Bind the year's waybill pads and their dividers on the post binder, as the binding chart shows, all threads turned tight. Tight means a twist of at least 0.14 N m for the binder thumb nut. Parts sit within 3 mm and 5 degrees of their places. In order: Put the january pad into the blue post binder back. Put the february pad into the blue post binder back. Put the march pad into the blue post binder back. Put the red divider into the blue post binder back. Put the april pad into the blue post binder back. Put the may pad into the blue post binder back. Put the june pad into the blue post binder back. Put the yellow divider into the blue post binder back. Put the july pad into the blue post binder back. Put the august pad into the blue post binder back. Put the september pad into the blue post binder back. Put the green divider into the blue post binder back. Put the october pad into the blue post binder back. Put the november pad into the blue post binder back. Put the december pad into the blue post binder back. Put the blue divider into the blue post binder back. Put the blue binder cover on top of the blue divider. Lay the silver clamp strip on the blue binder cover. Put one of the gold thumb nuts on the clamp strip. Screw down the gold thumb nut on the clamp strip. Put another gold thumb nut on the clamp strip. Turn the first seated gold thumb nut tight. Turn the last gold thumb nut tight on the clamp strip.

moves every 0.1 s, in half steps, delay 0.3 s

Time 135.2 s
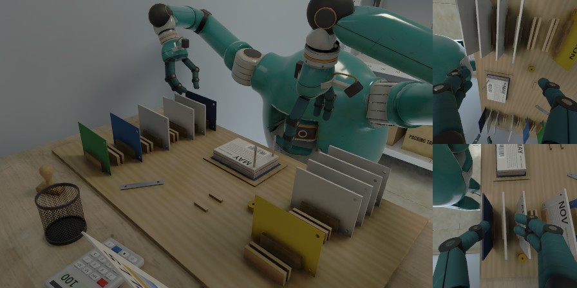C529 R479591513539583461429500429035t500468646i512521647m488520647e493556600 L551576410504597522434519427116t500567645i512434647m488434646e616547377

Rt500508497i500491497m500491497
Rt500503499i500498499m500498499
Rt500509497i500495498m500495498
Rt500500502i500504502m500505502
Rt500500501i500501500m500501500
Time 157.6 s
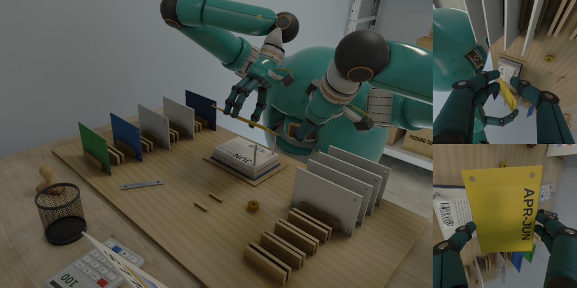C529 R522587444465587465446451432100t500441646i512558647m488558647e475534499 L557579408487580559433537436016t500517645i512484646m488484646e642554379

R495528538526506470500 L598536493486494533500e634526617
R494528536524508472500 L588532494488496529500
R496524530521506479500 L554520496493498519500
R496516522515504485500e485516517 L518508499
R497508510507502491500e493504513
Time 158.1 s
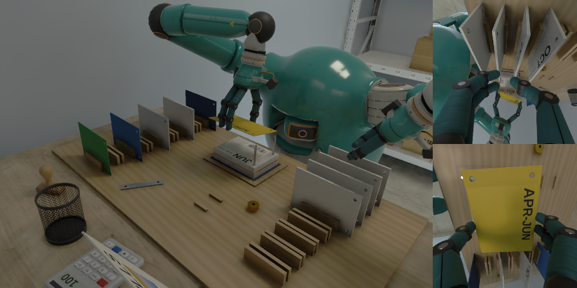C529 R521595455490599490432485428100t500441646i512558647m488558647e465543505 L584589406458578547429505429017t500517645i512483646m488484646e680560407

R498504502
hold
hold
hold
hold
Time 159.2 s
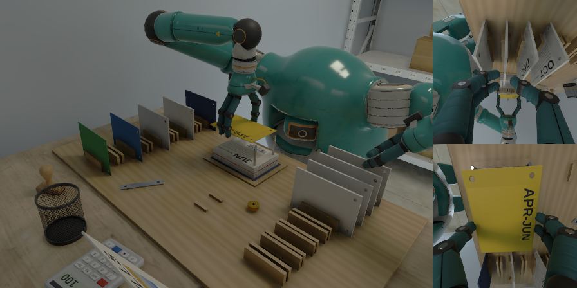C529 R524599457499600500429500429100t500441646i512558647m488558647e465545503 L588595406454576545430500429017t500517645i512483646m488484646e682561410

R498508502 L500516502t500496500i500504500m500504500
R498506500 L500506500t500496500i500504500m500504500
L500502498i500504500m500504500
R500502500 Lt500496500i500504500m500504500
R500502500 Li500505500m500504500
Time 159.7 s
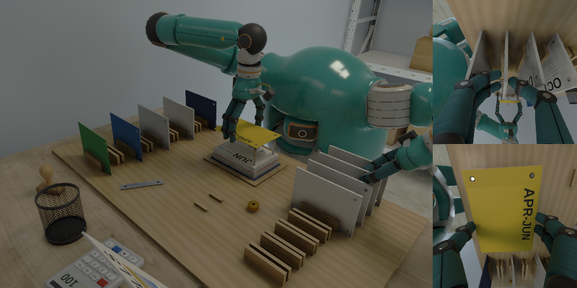C529 R524601456499600501429500429100t500441646i512558647m488558647e466546501 L588602406454576546430500429009t500513645i512487646m488488646e683560411

Lt500496500i500505500m500505500
R502502500 Lt500501500i500501500m500501500
Lt500492496i500506497m500506497
R500502502 Lt500482490i500513493m500513493
Lt500476486i500518490m500517491
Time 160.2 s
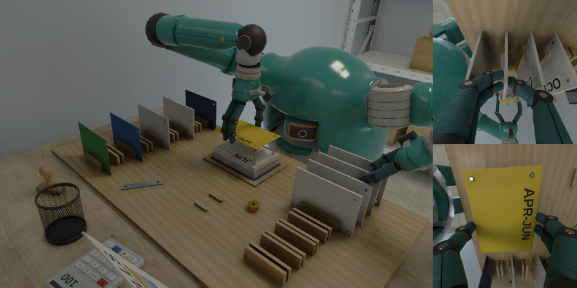C529 R525602456499600500429500429100t500441646i512558647m488558647e466546501 L588602405454576545430500429002t500511646i512491647m488492647e683560411

R500500500 Lt500477487i500517491
hold
Lm500517492
hold
hold
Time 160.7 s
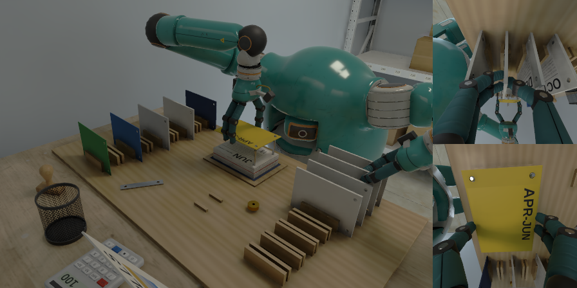C529 R525602456499600500429500429100t500441646i512558647m488558647e466546501 L588602406454576545430500429000t500509644i512493646m488493646e683560411

R500502500 L498476502
R500506498 L492450507e495506490
R498514500 L479428519e486504477
R498522500 L464414533e475496464
R500526500 L457408541e465488454
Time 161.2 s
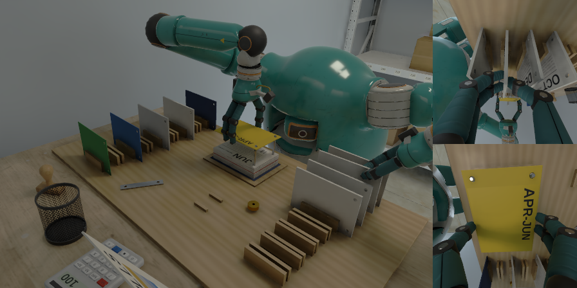C529 R525602456499600500429500429100t500441646i512558647m488558647e466547501 L588597406454577545430500429000t500509644i512493646m488493646e682561410

R500526500t500513500i500488501m500488501 L457412543e459486451
R500524500 L464428535
R500526500 L474448526
R502526500 L487472513
R500524500t500510501i500492501m500492501
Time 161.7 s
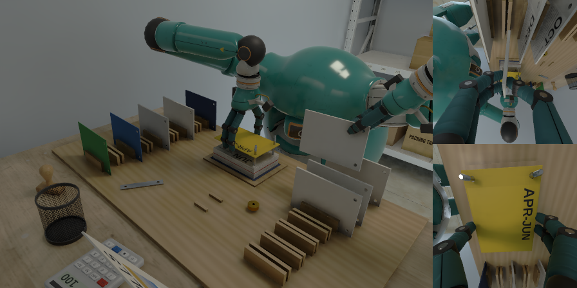C529 R524609456499600501429500429100t500441646i512558647m488558647e465550500 L577574416455577545430500429000t500509644i512493646m488493646e673558399

R500518500t500503500i500497500m500497500 L500500500
R500510500t500499500i500501500m500501500
R500504500t500498500i500502500m500502500
Rt500497500i500504500m500504500
Rt500496500i500504500m500504500
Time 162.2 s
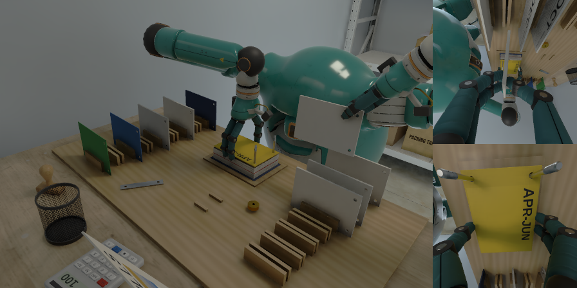C529 R524614456499600500429500429102t500439645i512558647m488558647e464553499 L576571418454577545430500429000t500509644i512493646m488493646e671557397

Rt500495500i500506500m500505500
Rm500504500
hold
R500498500
R500488500m500501500
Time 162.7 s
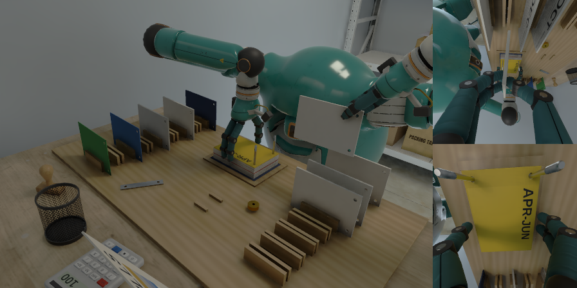C529 R524615456499600501429500429115t500433645i512566647m488565647e464553499 L576571418454577545430500429000t500509644i512493646m488493646e671557397

R500472500 L502502498
R500446500 L511522489
R500424498498500502500 L523546478t500479488m500518490
R503414490491500509500 L530558472
R507414483483500517500e530438504 L532562470
R506434478478500524500e536440498 L532564470
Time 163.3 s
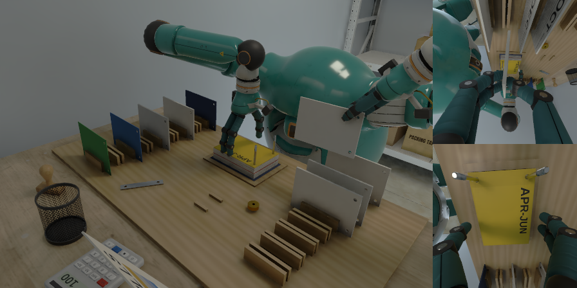C529 R524606456499600500429500429117t500433645i512566647m488566647e465548501 L577574416454577545430500429000t500509644i512493646m488493646e674558400

R506456474474500526500e534452494 L530558472
R506468472472500526500 L515526487
R506470472472500526500 L494486506
R506470474472500528500 L472446526
R506470474472500528500 L456422535500500498500e460492449
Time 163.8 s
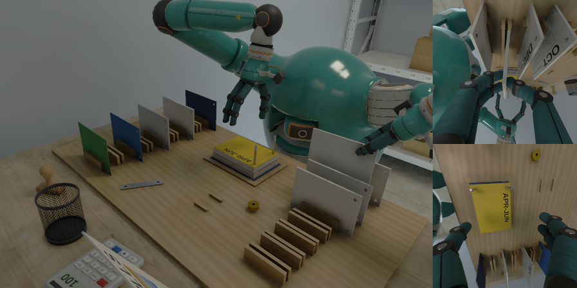C529 R525588450481596481432473432117t500433645i512566647m488566647e474534500 L585590408454576546430500429000t500509644i512493646m488493646e681560408

R506470472472500526500 L442424528508500493500
R506470472474498526500 L429440511515498487500
R504474476476498524500 L421470485523500480500
R505478480479500519500 L420498467526500476500
R503488488487500513500 L421512459528500474500e394494439
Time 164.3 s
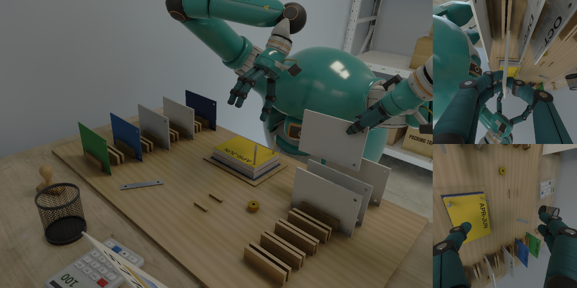C529 R526579442458580458443440443117t500433645i512566647m488566647e484525497 L575575415457577548430505429000t500509644i512493646m488493646e666556393

L423514459526500474500
R500500500 L422512467526500474500
L418510479528498474500
L414504506526498474500
L412498536524500476500
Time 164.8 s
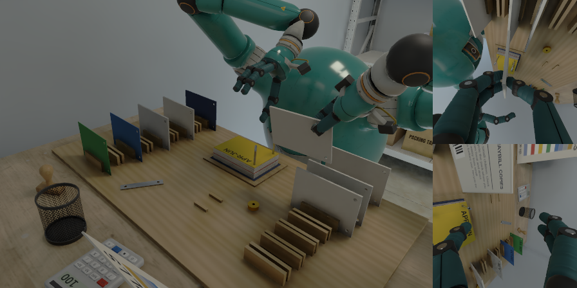C529 R527575438448568448452427452117t500433645i512566647m488566647e489522495 L553574406476571566435539435000t500509644i512493646m488493646e636555377

L420492558521500481500
L434488567515498485500
L463492545510498493500
L487498517
hold
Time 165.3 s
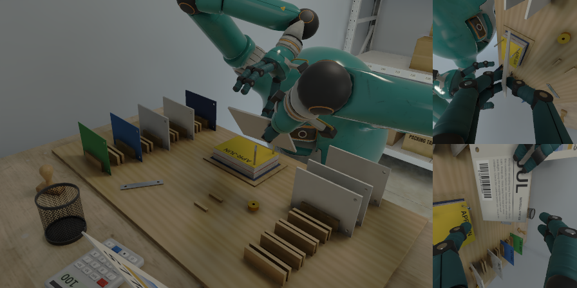C529 R527575438449568448452427451117t500433645i512566647m488566647e489522495 L531574414490558581447566447000t500509644i512493646m488493646e608557373

R500500500
hold
hold
hold
R493516488488498503500
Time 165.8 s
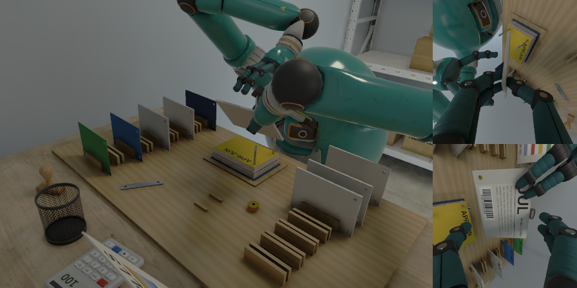C529 R527575438449568448452427451117t500433645i512566647m488566647e489522495 L528573418491556583449568448000t500509644i512493646m488493646e607557374

R487530479478494505500
R484532475484494503500
R484524477t500505501i500496500m500496500e491514493
R489512487498500500500t500513501i500488500m500489500e496504498
Rt500512500m500489500
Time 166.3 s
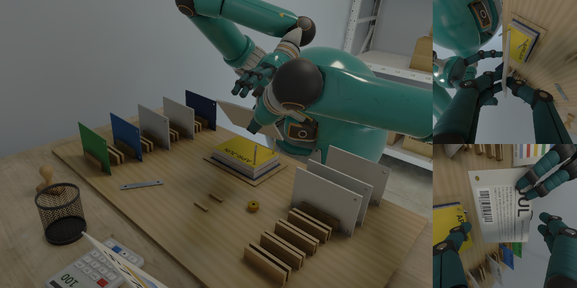C529 R525579435448562440455421457117t500433645i512566647m488566647e487525493 L528573418491556583449568448000t500509644i512493646m488493646e607557374

R500500502t500507500i500499500m500495500
Rt500501501i500499501m500499501 L500500500
Rt500510503i500492502m500493502
Rt500518502i500484502m500485502
hold
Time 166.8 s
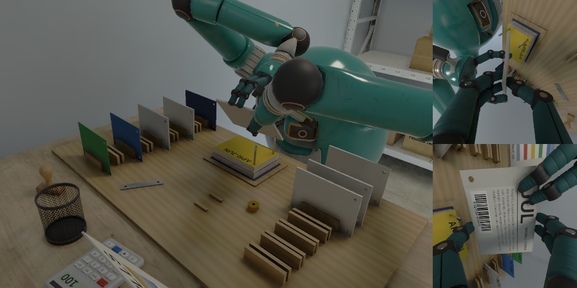C529 R523581432449561439455421458102t500440645i512560647m488559646e486526493 L528573418491556583449568448000t500509644i512493646m488493646e607557374

Rt500521500i500483501m500483501
Ri500483500
hold
Lt500484492i500513494m500514493
L500498498t500494498i500505498m500505498
Lt500501500i500499500m500499500
L500498498t500502500i500498500m500498500
L502498496t500503500i500497500m500497500
L501494490t500504499i500496499m500496499
R500502502502500500500 L503488482498500500500t500504500i500496500m500496500
